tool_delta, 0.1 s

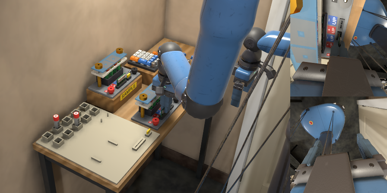R 363 777 1066, 0 100 0, 58 0 82, 94. L 99 830 1055, 0 100 1, 85 0 -52, 4. Base. Camera 876, 2 60 80, 100 -3 0

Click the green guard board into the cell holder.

R500500500 L499500500500500500512 B500500500
